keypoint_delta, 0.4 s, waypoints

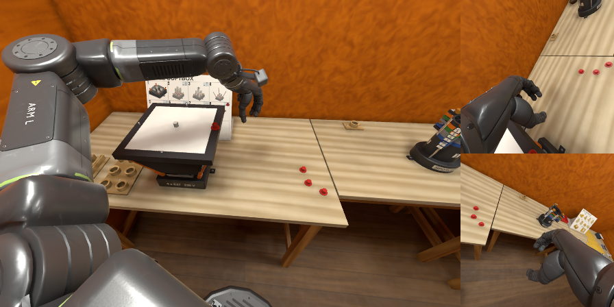R 479 254 109, 0 100 0, 51 0 86, 50, tips 15 14 125, 24 79 125, 6 79 125, -10 40 66, -21 39 60. L 55 322 492, -1 100 0, -67 -1 -74, 33, tips 15 -23 125, 24 -71 125, 6 -71 125, -10 -40 66, -21 -39 60. Base. Head 30 43. Camera 1395, -1 71 71, 100 2 0

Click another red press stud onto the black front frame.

R501500500497501497502501504t500500500i500500500m500500500r500500500l500500500 L655576496512500488491499512t500500500i500500500m500500500r500500500l500500500 B500500500
